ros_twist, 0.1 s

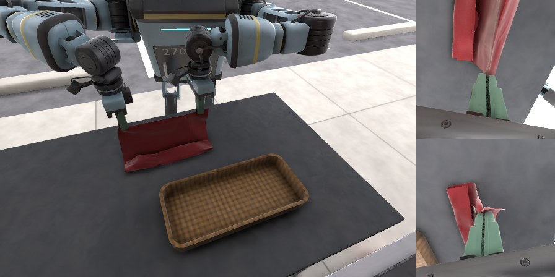R 477 -200 129, 0 0 -100, -96 -28 0, 1. L 418 31 128, 1 0 -100, -96 -27 -1, 2. Base. Camera 960 -2 552, -69 8 -72, 9 100 2

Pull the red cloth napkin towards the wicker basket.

right_twist: {linear: {x: 0.215, y: 0.055, z: -0.014}, angular: {x: 0.00, y: 0.00, z: 0.00}}
right_gripper: {position: 0.002}
left_twist: {linear: {x: 0.212, y: 0.055, z: -0.006}, angular: {x: 0.00, y: 0.00, z: 0.00}}
left_gripper: {position: 0.001}
cmd_vel: {linear: {x: 0.000, y: 0.000}, angular: {z: 0.00}}
